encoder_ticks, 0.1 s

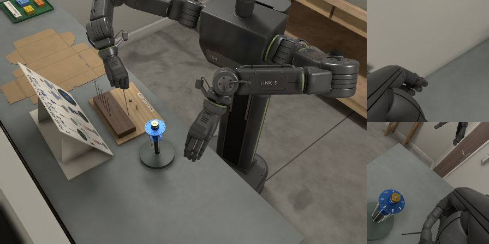R joints 121 61 -110 106 123 -60 -28, 484 -196 314, 0 0 -100, 39 92 0, 0, tips 14 33 91, 16 43 92, 6 38 52, -9 35 47, -18 35 43. L joints 130 43 -116 107 85 -67 64, 546 159 346, 0 0 -100, -100 0 0, 81, tips 13 10 103, 18 -89 104, 3 -90 105, -11 -90 102, -24 -88 86. Torso joints 784. Base. Camera 1061 493 1155, -52 -39 -76, -60 80 0
3427,2743,799,3252,3445,1360,1725,0,14,33,91,16,43,92,6,38,52,-9,35,47,-18,35,43,3530,2536,733,3264,3018,1284,2781,81,13,10,103,18,-89,104,3,-90,105,-11,-90,102,-24,-88,86,784,0,0,2048

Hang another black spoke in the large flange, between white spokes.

3406,2619,835,3206,3479,1379,1726,0,15,42,86,18,34,86,6,38,52,-9,36,47,-18,34,44,3531,2537,733,3264,3019,1285,2781,81,13,10,103,18,-89,104,3,-90,105,-11,-90,102,-24,-88,86,784,0,0,2048
